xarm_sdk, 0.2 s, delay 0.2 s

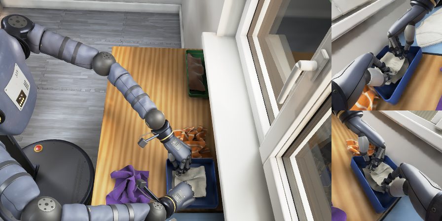R 687 -263 798, 12 30 -95, 78 56 27, 0, tips 14 41 125, 22 50 126, 10 55 127, -12 47 122, -28 49 109. L 687 -177 797, 13 -30 -95, -79 54 -28, 0, tips 16 -43 124, 22 -53 127, 9 -52 127, -12 -47 122, -27 -49 109. Base. Camera 577 -668 1846, 4 59 -80, 100 0 5
right.set_servo_cartesian([686.9, -262.9, 797.7, 163.8, -9.6, 128.3])
right.set_gripper_position(0)
right.move_thumb(13.9, 40.5, 124.8)
right.move_index(21.8, 50.3, 125.7)
right.move_middle(9.5, 54.7, 127.2)
right.move_ring(-12.3, 47.3, 122.1)
right.move_little(-27.8, 49.1, 109.3)
left.set_servo_cartesian([686.5, -176.9, 797.0, -163.5, -9.4, -127.3])
left.set_gripper_position(0)
left.move_thumb(16.3, -43.0, 123.9)
left.move_index(22.3, -53.4, 126.6)
left.move_middle(8.5, -52.0, 126.9)
left.move_ring(-12.1, -47.2, 121.6)
left.move_little(-27.5, -48.9, 109.1)
base.move(0.0, 0.0, 0.0)

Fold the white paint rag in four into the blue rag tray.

right.set_servo_cartesian([686.3, -265.0, 794.8, 165.7, -9.7, 128.0])
right.move_thumb(16.3, 53.8, 119.6)
right.move_index(20.8, 45.2, 122.6)
right.move_middle(4.8, 48.0, 123.4)
right.move_ring(-12.3, 52.3, 122.1)
right.move_little(-27.8, 54.1, 109.3)
left.set_servo_cartesian([683.8, -175.4, 793.9, -165.4, -10.0, -127.0])
left.move_thumb(16.3, -53.0, 118.9)
left.move_index(20.4, -45.5, 122.6)
left.move_middle(4.5, -48.1, 123.0)
left.move_ring(-13.1, -52.2, 121.6)
left.move_little(-27.5, -53.9, 109.1)
